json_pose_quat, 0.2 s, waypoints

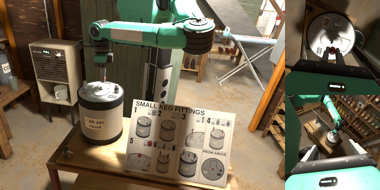R 321 -81 749, 24 71 -66, 93 3 36, 110. L 481 212 323, -2 -2 -100, -63 -77 3, 21. Base. Camera 882 891 687, -61 -62 -49, -75 66 8
{"right": {"position": [0.321, -0.081, 0.749], "rotation": [0.150, -0.582, -0.700, -0.385], "gripper": 0.110}, "left": {"position": [0.481, 0.212, 0.323], "rotation": [0.012, 0.942, -0.336, -0.007], "gripper": 0.021}, "base": [0.000, 0.000, 0.000]}

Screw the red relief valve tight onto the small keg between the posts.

{"right": {"position": [0.319, -0.080, 0.749], "rotation": [0.150, -0.581, -0.701, -0.386]}, "left": {"position": [0.490, 0.209, 0.306], "rotation": [0.003, 0.946, -0.325, 0.000], "gripper": 0.000}}
